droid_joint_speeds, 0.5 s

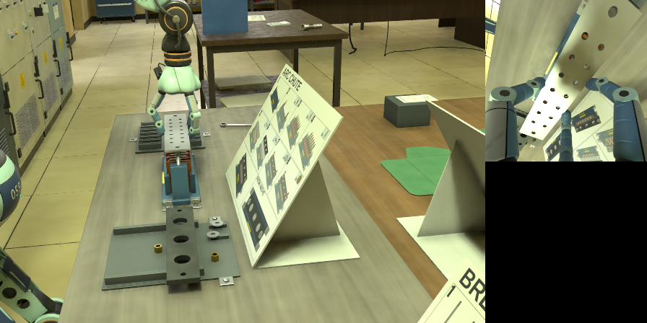R joints 1 24 105 0 45 -1, 464 -12 130, -3 -1 -100, 100 0 -3, 69, tips 0 -44 147, 36 21 146, -36 21 146. Torso joints 283. Base. Camera 448 -1238 530, 12 92 -37, 99 -14 -3

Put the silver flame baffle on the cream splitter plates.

[0.00, 0.02, 0.00, 0.00, -0.02, 0.00, 0.62, 0.000, 0.000, 0.000, 0.000, 0.000, 0.000, 0.000, 0.000, 0.000, 0.000, 0.000, 0.000, 0.000]
